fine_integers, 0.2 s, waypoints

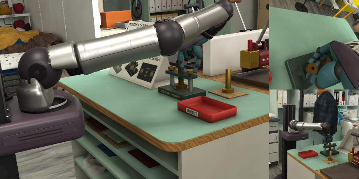R 612 118 111, 0 0 -100, -72 69 0, 21, tips 16 29 124, 24 64 125, 6 65 125, -10 43 56, -22 42 51. Camera -53 -908 382, 38 89 -27, 91 -41 -7
61214,11824,11087,-12370,28842,-33,2101,1587,2856,12414,2422,6438,12536,594,6475,12543,-982,4305,5593,-2198,4173,5058

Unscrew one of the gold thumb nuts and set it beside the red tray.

61222,11859,11359,-11701,29191,-73,752,1590,3254,12312,2374,6240,12486,596,6281,12493,-1002,4246,5576,-2155,4183,5093
